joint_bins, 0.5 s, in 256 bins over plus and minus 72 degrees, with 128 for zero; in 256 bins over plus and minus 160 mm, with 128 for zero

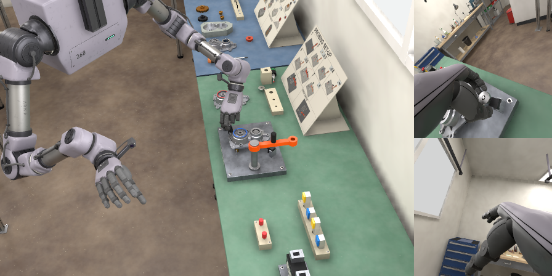R joints 2 25 129 146 50 -109, 569 -331 465, 88 -15 -44, 32 -50 80, 96, tips 15 -12 123, 26 105 124, 5 106 125, -16 106 122, -40 102 103. L joints -20 41 100 76 -66 -78, 293 380 80, 0 1 -100, -29 96 1, 36, tips 15 -21 124, 23 -72 125, 5 -72 125, -11 -40 65, -27 -38 59. Torso joints 681. Base. Camera 1238 -794 1333, -51 56 -66, 78 63 -7

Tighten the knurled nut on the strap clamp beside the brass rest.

128 128 128 128 128 128 255 128 128 128 128 128 128 128 128 128 128 128 128 128 128 128 106 114 144 61 174 233 96 128 128 128 128 128 128 128 128 128 128 128 129 128 128 128 128 128 128 128
